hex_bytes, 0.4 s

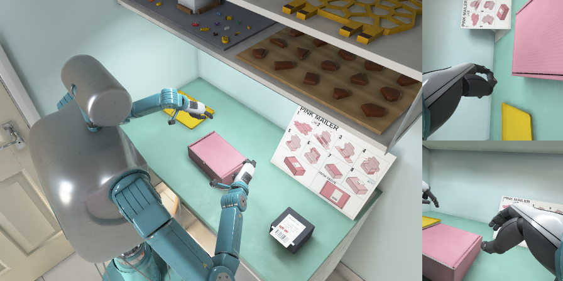R 88 995 786, -14 69 71, 71 -43 56, 41, tips 15 20 124, 21 76 126, 4 76 125. L -87 986 1093, -4 87 49, -100 0 -8, 0, tips 33 -78 95, 29 -110 122, 6 -40 64. Base. Camera 1962, -2 73 69, 100 3 0

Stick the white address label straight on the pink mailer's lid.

51E6814E965B7956A9B0780282A7FE8007BD7FD8007CC7FF800800800800800800FFF800800800800800800800800800800800800
